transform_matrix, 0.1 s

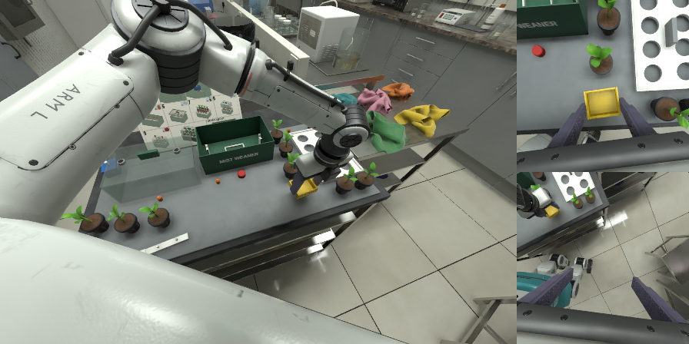R 273 -346 434, 0 0 -100, 0 -100 0, 128. L 472 -36 82, 14 11 -98, 62 -78 0, 70. Base. Head 16 52. Camera 143 21 529, 60 17 -78, 28 -96 0
right matrix: 1.000 -0.001 0.000 0.273 -0.001 -1.000 0.001 -0.346 0.000 -0.001 -1.000 0.434; gripper: 0.128
left matrix: 0.772 0.620 0.141 0.472 0.611 -0.785 0.106 -0.036 0.176 0.004 -0.984 0.082; gripper: 0.070
base: 0.000 0.000 0.000
head: 0.280 0.899

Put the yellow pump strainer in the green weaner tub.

right matrix: 1.000 -0.001 0.000 0.272 -0.001 -1.000 0.000 -0.346 0.000 0.000 -1.000 0.434
left matrix: 0.772 0.620 0.138 0.476 0.611 -0.785 0.108 -0.025 0.175 0.001 -0.984 0.134; gripper: 0.068
head: 0.277 0.898
